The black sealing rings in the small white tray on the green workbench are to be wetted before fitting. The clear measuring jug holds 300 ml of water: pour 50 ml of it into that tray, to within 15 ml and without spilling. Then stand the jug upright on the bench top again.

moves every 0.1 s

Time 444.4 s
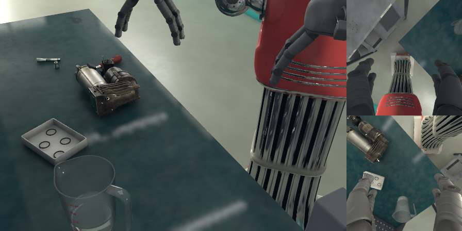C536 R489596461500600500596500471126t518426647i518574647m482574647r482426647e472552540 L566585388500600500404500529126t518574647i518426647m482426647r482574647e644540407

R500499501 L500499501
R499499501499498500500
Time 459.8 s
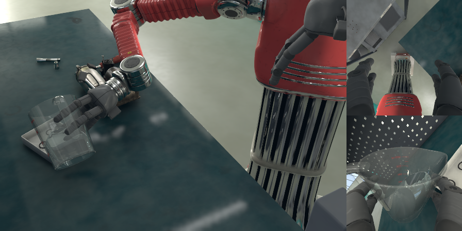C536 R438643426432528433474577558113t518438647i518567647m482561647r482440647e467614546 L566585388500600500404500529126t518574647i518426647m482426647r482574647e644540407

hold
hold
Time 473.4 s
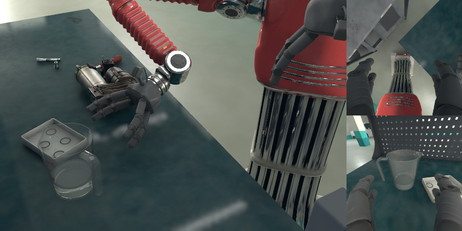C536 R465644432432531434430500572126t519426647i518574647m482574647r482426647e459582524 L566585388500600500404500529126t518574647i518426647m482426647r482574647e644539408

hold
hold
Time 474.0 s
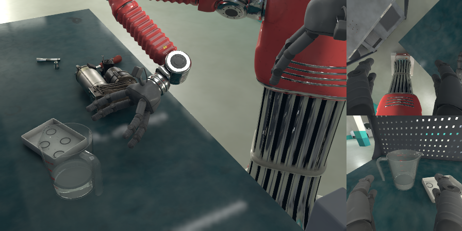C536 R465644432432531434430500572126t519426647i518574647m482574647r482426647e459582524 L566585388500600500404500529126t518574647i518426647m482426647r482574647e644539408

done
